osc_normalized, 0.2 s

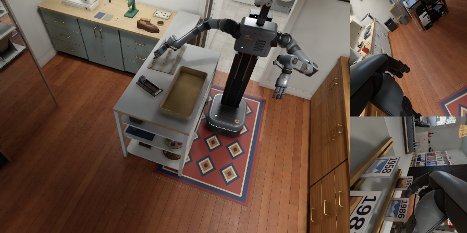R 134 -830 62, 1 -71 -70, 99 -10 12, 35, tips 16 11 124, 27 81 125, 6 44 75, -13 40 67. L 570 207 380, 0 0 -100, -100 0 0, 96, tips 17 13 122, 29 -106 123, 6 -107 125, -18 -107 121. Base. Camera 1910 -187 1583, -59 -13 -79, -29 96 6

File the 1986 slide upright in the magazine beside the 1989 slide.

[0.001, 0.000, -0.005, 0.000, 0.000, 0.000, 0.26, 0.000, 0.000, 0.000, 0.000, 0.000, 0.000, 0.000, 0.000, 0.000, 0.000, 0.000, 0.000, 0.000, 0.000, 0.000, 0.000, 0.000, 0.000, -1.00, 0.000, 0.000, 0.000, 0.000, 0.000, 0.000, 0.000, 0.000, 0.000, 0.000, 0.000, 0.000, 0.000, 0.000, 0.000]
